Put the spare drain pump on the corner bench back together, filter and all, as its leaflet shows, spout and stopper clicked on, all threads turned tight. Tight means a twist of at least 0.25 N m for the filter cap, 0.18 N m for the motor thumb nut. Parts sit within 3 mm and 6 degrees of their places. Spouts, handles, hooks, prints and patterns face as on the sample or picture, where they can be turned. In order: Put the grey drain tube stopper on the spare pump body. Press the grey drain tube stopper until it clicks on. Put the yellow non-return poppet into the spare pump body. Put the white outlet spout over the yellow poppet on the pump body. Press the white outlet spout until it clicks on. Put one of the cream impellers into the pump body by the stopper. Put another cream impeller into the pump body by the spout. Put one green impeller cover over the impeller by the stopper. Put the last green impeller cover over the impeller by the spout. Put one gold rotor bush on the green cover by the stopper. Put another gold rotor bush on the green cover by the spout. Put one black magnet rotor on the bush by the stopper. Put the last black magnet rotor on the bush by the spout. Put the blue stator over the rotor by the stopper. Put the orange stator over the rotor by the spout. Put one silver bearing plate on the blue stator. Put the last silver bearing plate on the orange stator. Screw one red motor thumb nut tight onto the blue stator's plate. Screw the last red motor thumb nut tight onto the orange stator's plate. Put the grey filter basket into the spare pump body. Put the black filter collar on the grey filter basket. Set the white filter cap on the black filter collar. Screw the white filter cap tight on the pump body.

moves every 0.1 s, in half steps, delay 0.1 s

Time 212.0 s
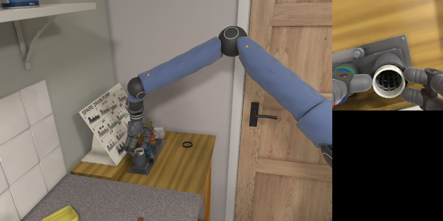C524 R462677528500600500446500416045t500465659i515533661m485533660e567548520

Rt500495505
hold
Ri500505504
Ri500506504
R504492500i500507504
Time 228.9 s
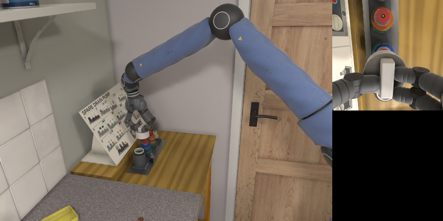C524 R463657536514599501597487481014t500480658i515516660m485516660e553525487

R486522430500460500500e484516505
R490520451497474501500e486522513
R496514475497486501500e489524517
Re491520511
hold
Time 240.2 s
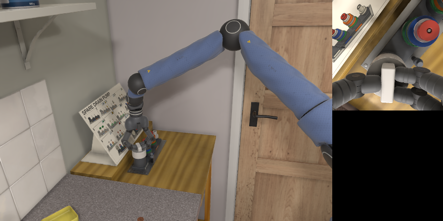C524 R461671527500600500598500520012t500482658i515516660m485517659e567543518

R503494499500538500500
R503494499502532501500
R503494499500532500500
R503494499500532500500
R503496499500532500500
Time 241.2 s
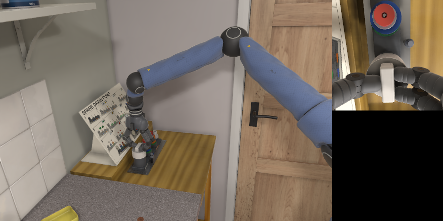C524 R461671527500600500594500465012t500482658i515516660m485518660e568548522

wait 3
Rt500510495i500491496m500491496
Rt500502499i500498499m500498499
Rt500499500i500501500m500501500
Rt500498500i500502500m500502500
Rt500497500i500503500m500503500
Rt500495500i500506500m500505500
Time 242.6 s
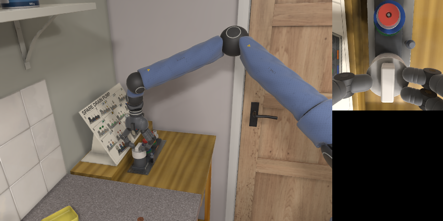C524 R461671527499600500595500469041t500468659i515531660m485530660e568548522

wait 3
R504490497
R505468498
R512442500
R523416504
R537402507
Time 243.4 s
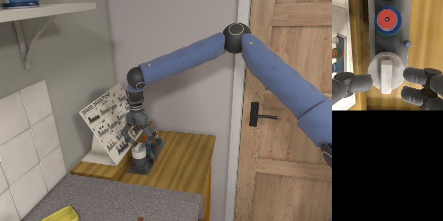C524 R463661528499600500595501469041t500468659i515531660m485530660e573543521

R553398511
R565404515501500498500
R574416518
R573430517
R561454513e540472497
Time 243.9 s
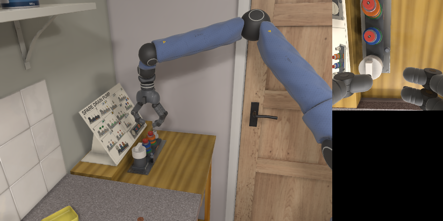C524 R480638532498600500595501469041t500468659i515531660m485530660e591532523

R541476509e519472486
R521490503
hold
hold
hold
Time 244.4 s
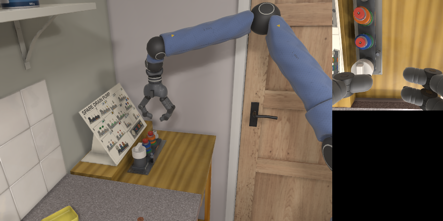C524 R485636534499600500595500469041t500468659i515531660m485530660e596528521

hold
hold
R504496497
hold
R503496499
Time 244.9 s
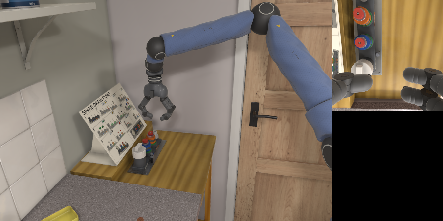C524 R485636534500600500595500469041t500468659i515531660m485530660e596528521

hold
hold
hold
hold
hold
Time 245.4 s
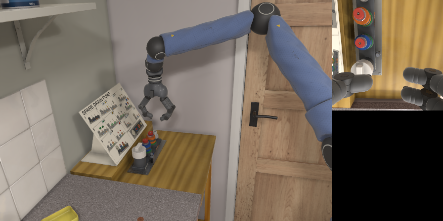C524 R485636534500600500595500469041t500468659i515531660m485530660e596528521

done
